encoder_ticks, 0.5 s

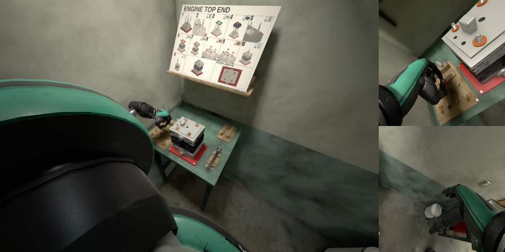R joints 18 73 28 112 78 -103 14, 378 -440 493, 0 0 -100, 100 0 0, 96, tips 15 -12 123, 21 106 124, 4 106 125, -13 107 122, -28 104 102. L joints -25 33 36 106 52 -63 -19, 343 513 116, 1 1 -100, -100 -5 -1, 2, tips 17 -34 106, 18 -58 108, 7 -45 64, -10 -43 57, -22 -41 52. Torso joints 404. Base. Head 43 45. Camera 64 55 640, 51 48 -71, 68 -73 -1
2252,2879,2368,3326,2933,877,2207,96,15,-12,123,21,106,124,4,106,125,-13,107,122,-28,104,102,1766,2420,2462,3255,2640,1333,1835,2,17,-34,106,18,-58,108,7,-45,64,-10,-43,57,-22,-41,52,404,0,0,2048,2537,2559

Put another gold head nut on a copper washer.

2252,2879,2367,3326,2934,878,2207,96,15,-12,123,21,106,124,4,106,125,-13,107,122,-28,104,102,1838,2501,2418,3341,2685,1235,1881,0,17,-37,105,19,-54,105,7,-45,64,-11,-43,57,-21,-40,53,404,0,0,2048,2538,2559
